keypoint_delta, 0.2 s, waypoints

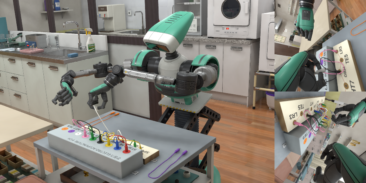R -437 501 1537, -60 43 -68, 75 1 -66, 12, tips 17 27 107, 18 66 107, 6 43 74, -10 40 66, -22 39 59. L -229 519 1475, -13 91 -39, 98 4 -21, 0, tips 18 -35 106, 20 -56 107, 6 -45 62, -11 -43 56, -22 -42 51. Base. Camera 676, -1 28 96, 100 5 0

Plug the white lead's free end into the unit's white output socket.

R500500500504501497497501503t500500500i500501500m500500500r500500500l501500499 L488511491469473461479473462t502488494i501511493m500501501r500500500l501501501 B500500500
